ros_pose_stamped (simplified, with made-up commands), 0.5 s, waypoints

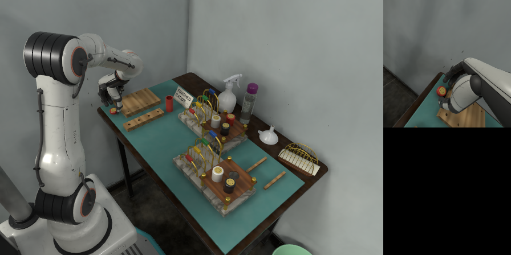R 412 436 60, -1 0 -100, -12 99 0, 50, tips 21 31 177, 34 102 178, 9 102 178, -14 57 93, -31 55 84. Base. Camera 44 -465 808, 51 52 -69, 75 -66 5
pose: {position: {x: 0.4122, y: 0.4361, z: 0.0604}, orientation: {x: 0.061, y: -0.998, z: 0.000, w: 0.004}}
gripper: {position: 0.0497}
thumb: {thumb_x: 0.0209, thumb_y: 0.0311, thumb_z: 0.1766}
index: {index_x: 0.0338, index_y: 0.1022, index_z: 0.1782}
middle: {middle_x: 0.0089, middle_y: 0.1021, middle_z: 0.1778}
ring: {ring_x: -0.0138, ring_y: 0.0570, ring_z: 0.0934}
little: {little_x: -0.0305, little_y: 0.0551, little_z: 0.0845}
base: {forward: 0.0000, left: 0.0000, turn_left: 0.000}

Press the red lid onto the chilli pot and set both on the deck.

pose: {position: {x: 0.4135, y: 0.4376, z: 0.0464}, orientation: {x: 0.061, y: -0.998, z: 0.000, w: 0.004}}
gripper: {position: 0.0429}
thumb: {thumb_x: 0.0210, thumb_y: 0.0345, thumb_z: 0.1766}
index: {index_x: 0.0338, index_y: 0.1000, index_z: 0.1782}
middle: {middle_x: 0.0089, middle_y: 0.1018, middle_z: 0.1777}
ring: {ring_x: -0.0138, ring_y: 0.0564, ring_z: 0.0926}
little: {little_x: -0.0298, little_y: 0.0560, little_z: 0.0839}
base: {forward: -0.0001, left: -0.0001, turn_left: 0.000}
